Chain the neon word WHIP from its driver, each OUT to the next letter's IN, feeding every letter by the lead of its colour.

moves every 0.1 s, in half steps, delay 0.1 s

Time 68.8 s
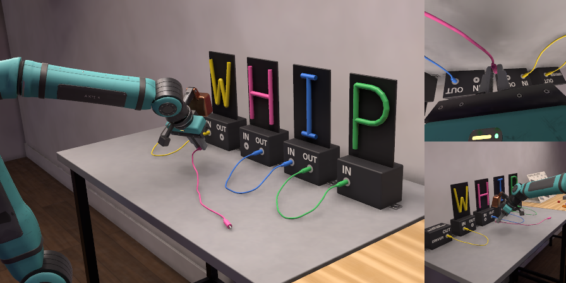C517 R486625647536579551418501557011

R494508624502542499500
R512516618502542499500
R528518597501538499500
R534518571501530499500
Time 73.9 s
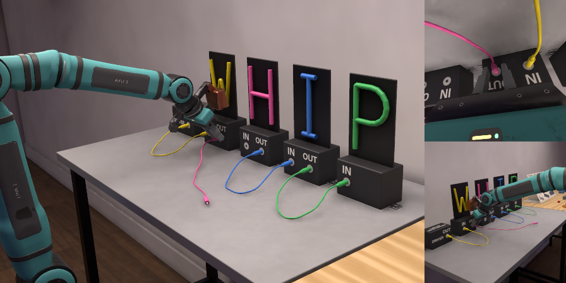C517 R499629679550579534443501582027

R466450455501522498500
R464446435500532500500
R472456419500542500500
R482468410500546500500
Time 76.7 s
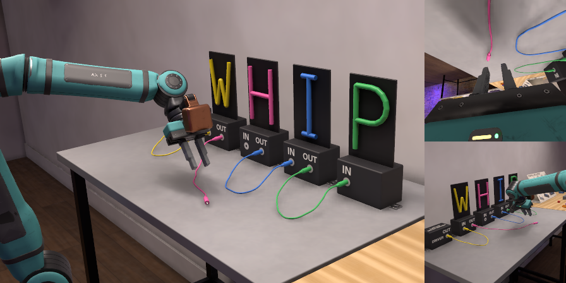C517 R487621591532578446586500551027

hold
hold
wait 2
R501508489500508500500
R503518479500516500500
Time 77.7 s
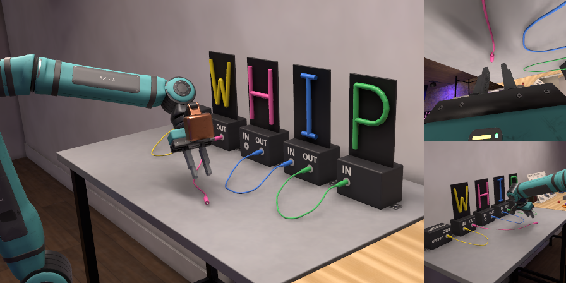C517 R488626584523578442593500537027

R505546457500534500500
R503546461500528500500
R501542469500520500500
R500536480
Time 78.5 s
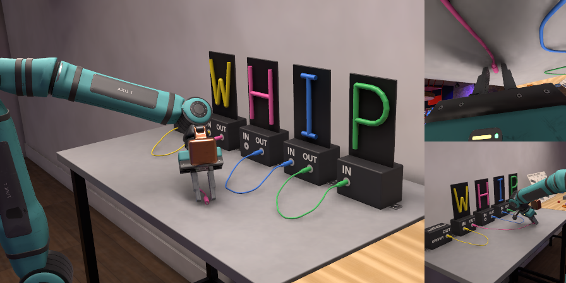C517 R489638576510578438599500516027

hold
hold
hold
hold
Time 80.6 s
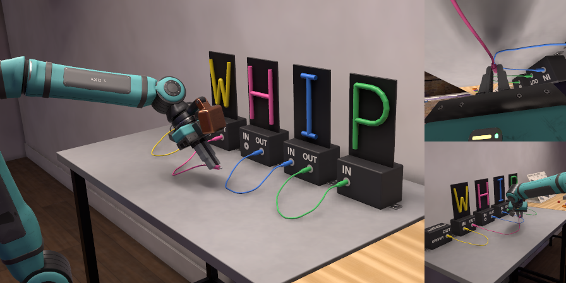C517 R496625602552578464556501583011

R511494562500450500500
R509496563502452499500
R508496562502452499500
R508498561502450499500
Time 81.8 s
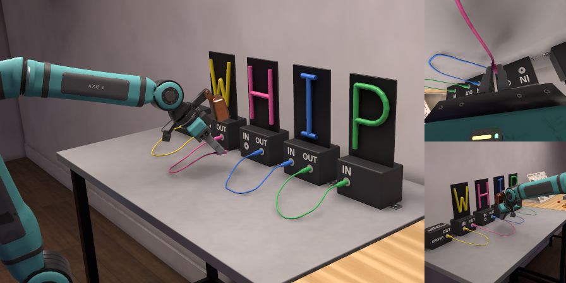C517 R501625632561578514477501597011

R526510565502452501500
R537516564500454500500
R540518554500464500500
R537516541500472500500
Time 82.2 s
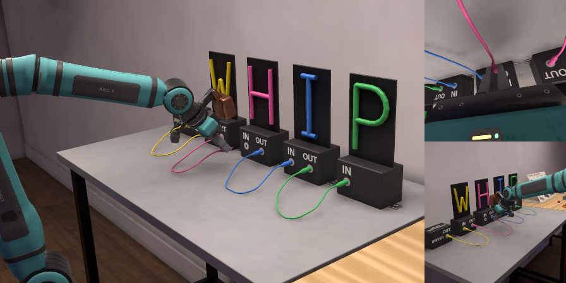C517 R506627643555578529452501588011

R526508527
R515504514
R506502506501496498500
hold
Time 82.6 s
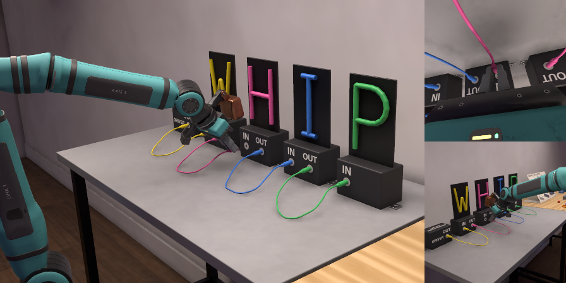C517 R510629647552578534444501583011

hold
hold
hold
R510496510501500503500
R522496517
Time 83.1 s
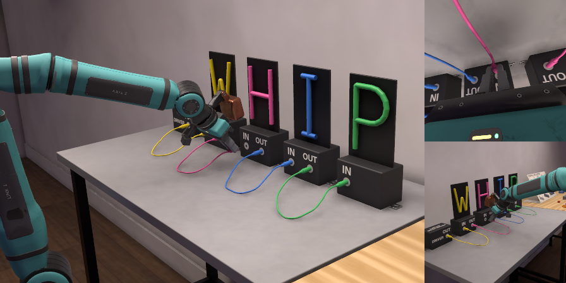C517 R510629647552578535444501583011

R527496521501498503500
R520496516
R514496512
R510496510500500500500
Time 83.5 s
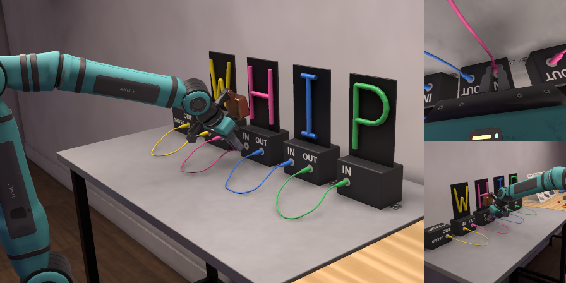C517 R514629650551579535443500582011

R512496508
R513498509
R515498510
R516498511
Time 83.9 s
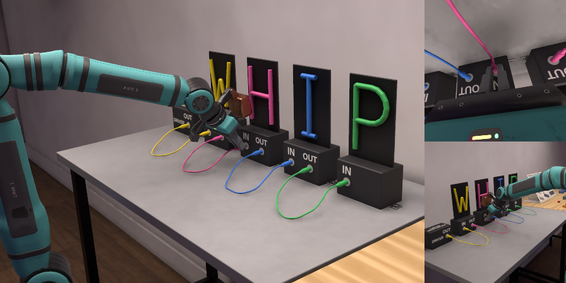C517 R516629651550579535443500582011

R518498513
R518498513
hold
hold
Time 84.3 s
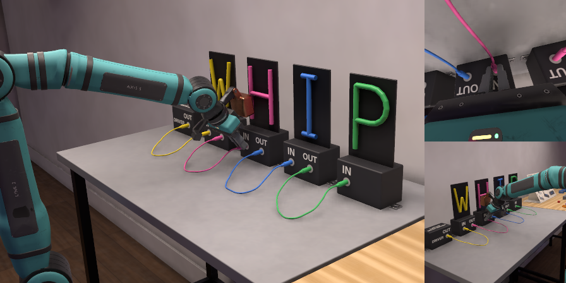C517 R517629652549580535443499582011

R507498505
R503498502
R500498500
R498498499
hold
R498498499
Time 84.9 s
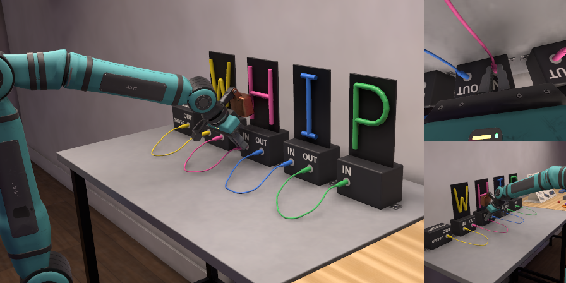C517 R517629652550579535443500582011

hold
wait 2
R498498499500500500516
hold
hold
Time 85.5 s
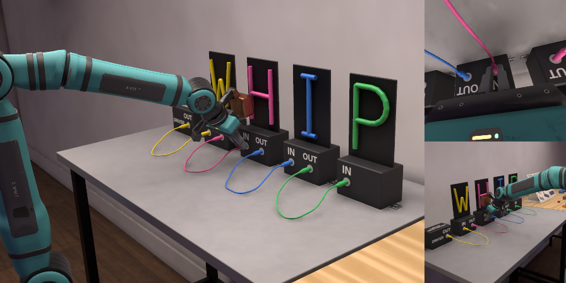C517 R517629652550579535443499582016

hold
R488484492500500500534
R472464481
R451440461501500498500
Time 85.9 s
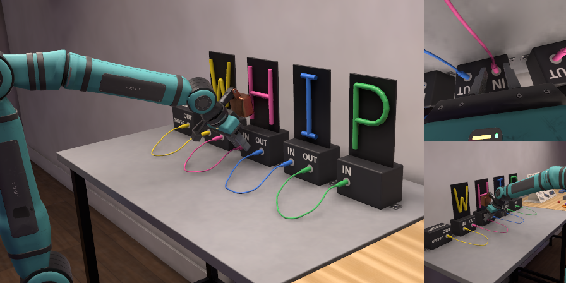C517 R517629652550579535443499582048

R432424443
R422418426
R417420416501500498500
R417424413
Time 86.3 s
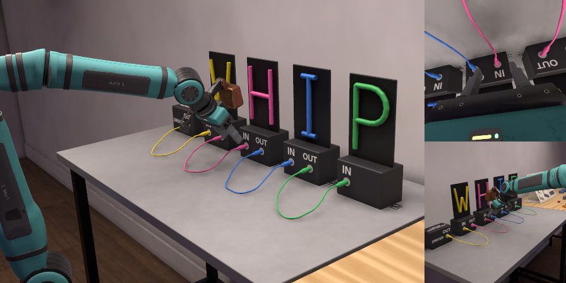C517 R510620646551578536443499582061

R416426410501500498500
R416428410
R418430411501500498500
R427436423
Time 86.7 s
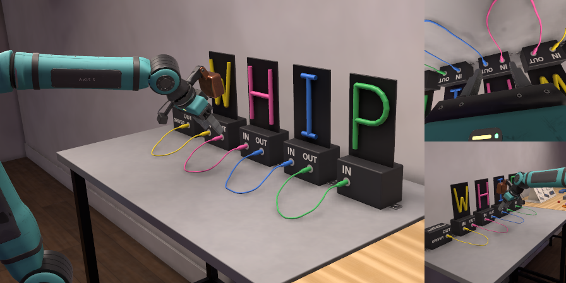C517 R496608632551578537443499582061

R441448437
R459464457
R475478473
R488490486498500499500
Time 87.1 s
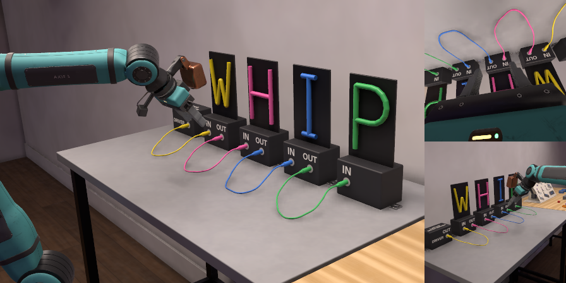C517 R484597619552577537443499582061

hold
R497498498
hold
hold
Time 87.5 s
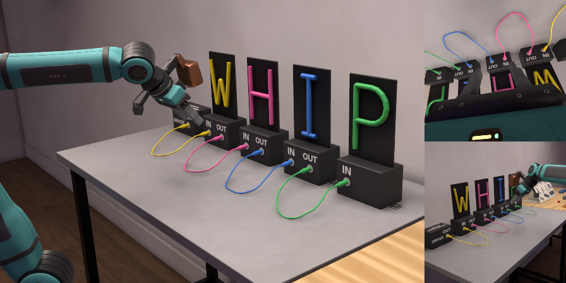C517 R483596617552577537443500582061

R498498499
hold
hold
hold
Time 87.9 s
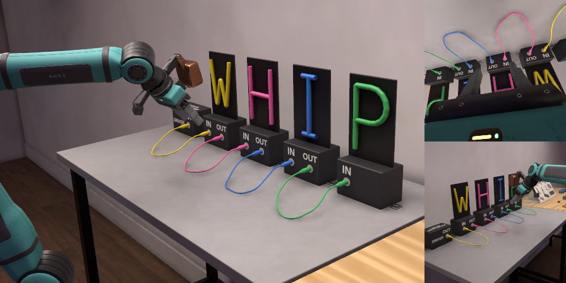C517 R483596617552577537443500582061

hold
hold
hold
hold
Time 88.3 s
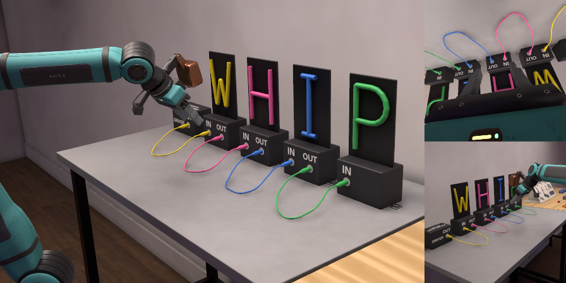C517 R483596617552577537443500582061

done
